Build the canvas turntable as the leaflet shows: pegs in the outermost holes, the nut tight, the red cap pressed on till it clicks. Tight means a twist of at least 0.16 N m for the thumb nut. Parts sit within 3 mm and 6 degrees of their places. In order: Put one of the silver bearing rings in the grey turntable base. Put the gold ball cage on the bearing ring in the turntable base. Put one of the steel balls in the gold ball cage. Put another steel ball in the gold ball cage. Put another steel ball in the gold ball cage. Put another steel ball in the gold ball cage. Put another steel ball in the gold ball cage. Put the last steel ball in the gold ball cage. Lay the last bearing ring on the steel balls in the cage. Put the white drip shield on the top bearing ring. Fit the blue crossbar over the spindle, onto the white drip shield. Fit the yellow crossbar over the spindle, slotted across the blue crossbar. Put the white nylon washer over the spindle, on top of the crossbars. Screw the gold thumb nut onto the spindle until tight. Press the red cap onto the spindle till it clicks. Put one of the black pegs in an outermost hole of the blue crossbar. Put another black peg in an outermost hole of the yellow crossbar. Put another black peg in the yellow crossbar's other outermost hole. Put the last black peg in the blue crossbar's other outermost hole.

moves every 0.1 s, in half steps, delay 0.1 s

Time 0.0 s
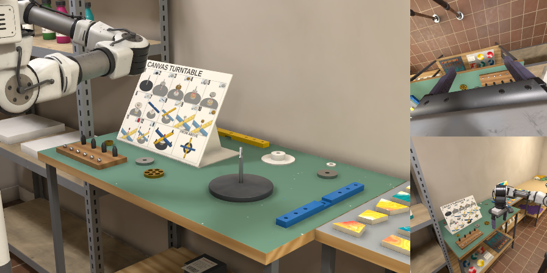C516 R373582637500600500431501573110e454552610

hold
B504500500
B514501500
B528501499
B542501499
B554502499
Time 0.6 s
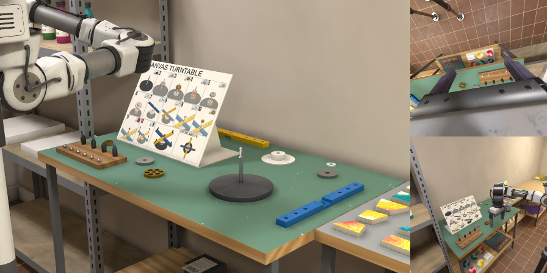C516 R380582643501600500431501573110e460552617

B562502499
B567503499
B567502499
B565503499
B559502499
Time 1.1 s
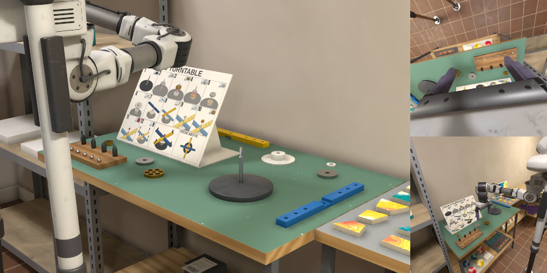C516 R403582667500600500432501573110e483552640

B550502499
B538501499
B524501499
hold
hold
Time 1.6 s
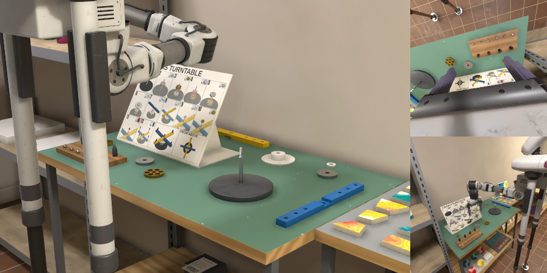C516 R416582679500600500432501573110e496552652

hold
hold
hold
hold
hold
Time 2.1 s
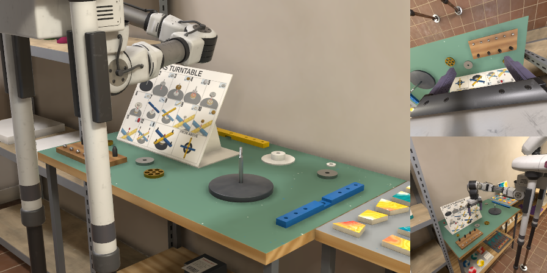C516 R415582679500600500432501573110e495552652

R503504500499502501468
R517524502497516506500e529492477
R536552505492534512500e556484453
R558582507488552519500e581508428
R574602507486566528500
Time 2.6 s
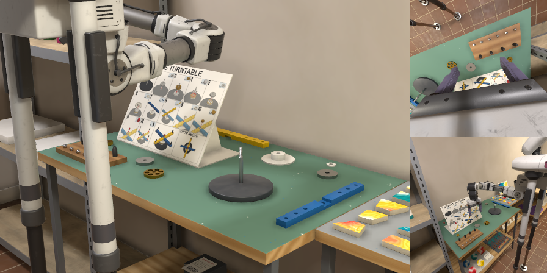C516 R421591679493600496448500585079e505551644

R581614508488574532500
R581616508492576533500e574614381
R581616508497576533500e564610366
R581614508500574533500e546614356
R575606506504568531500e521624357
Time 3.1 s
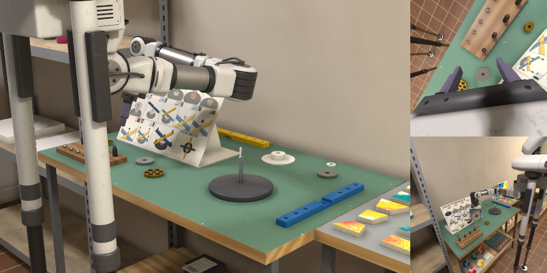C516 R441620682464593504511500599078e523578614

R564590507507560525500e500610371
R547566505507544517500e494576405
R530542503505528510500
R514520502502512504500
R504506501
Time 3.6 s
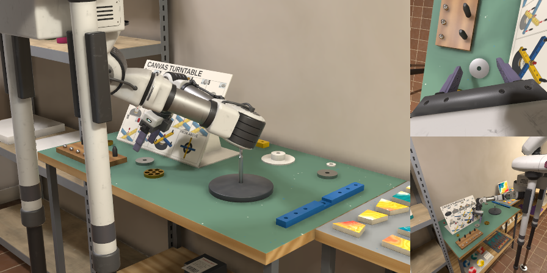C516 R452635683455587522544500590078e522596592

R501500501500500500500
hold
hold
Re509478502
Re523444507
Re533414514
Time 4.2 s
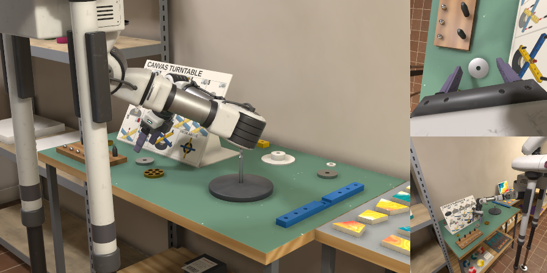C516 R452635683455587522544500590078e524591593

Re532404518
Re526402518
Re519400520
Re513398525
Re507402525
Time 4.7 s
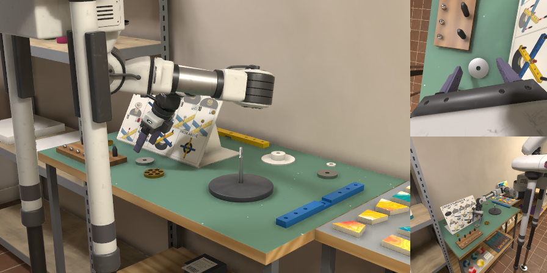C516 R452635683455587522544500590078e530567598

Re497406530
Re495408530
R501498499e486408533
Re482414532
R501500501e476420535
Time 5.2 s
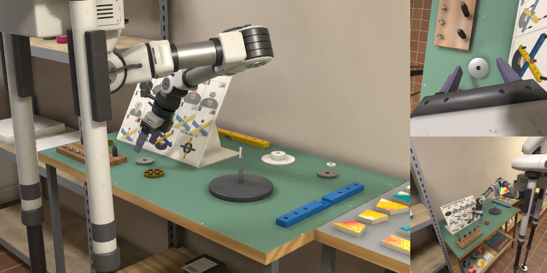C516 R452635683455587522544500590078e528544606

Re474426535
Re479442524
hold
hold
hold
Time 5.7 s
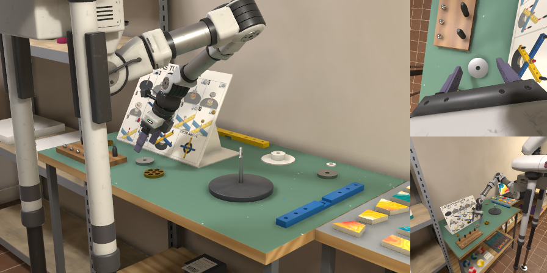C516 R452635683455586522543500590078e523533611

hold
R498526496
R495550493
R497556495
R499542499501500499500
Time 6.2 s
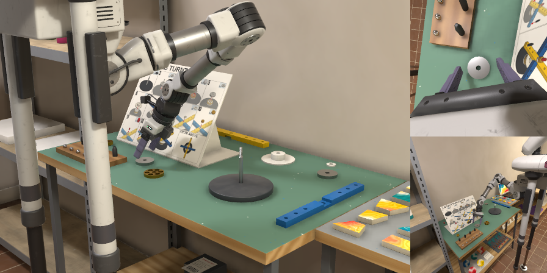C516 R451642682454586521543501590078e523537614

R499522499
R499508499
hold
R501500499500500500467
R500500500
R500500500
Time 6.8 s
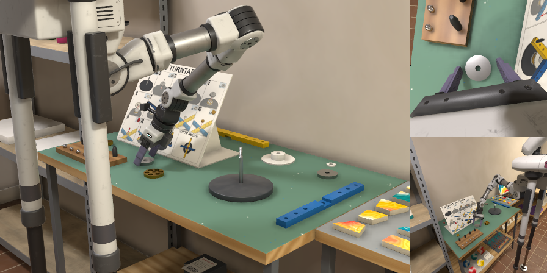C516 R451645682455587522544500590078e523538615

hold
hold
hold
hold
hold
R503476500
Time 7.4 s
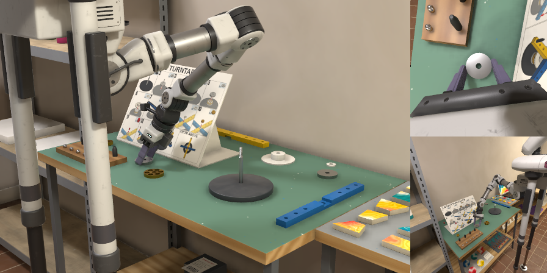C516 R451645682455587522544500590055e523538615

R510450495
R533436481500496500500e519474437
R560438463500490500500e529486405
R585442450500486500500e533498379
R597444442500484500500e527506371
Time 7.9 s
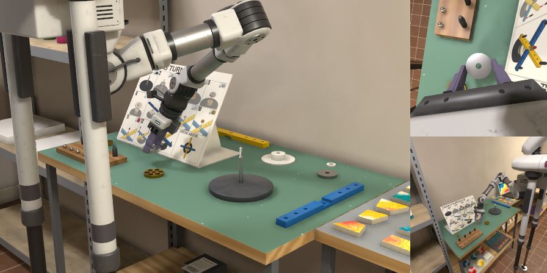C516 R462632676454587520539499592055e528533598

R603446436499484501500e516504377
R603450434499486501500
R605454431500486500500
R605460428500486500500
R605464425500488500500e487496410
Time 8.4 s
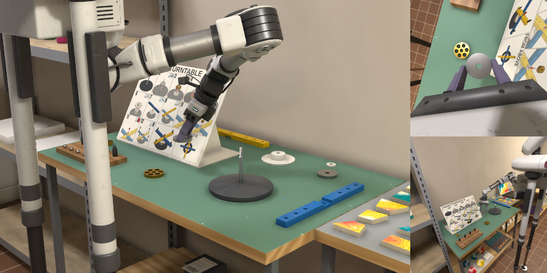C516 R485620661452587514528499596055e530534574

R604466424497488500500
R605468422499490499500
R603472421500490500500e482504433
R605476419500490500500e481500443
R605476419497490500500e483500453
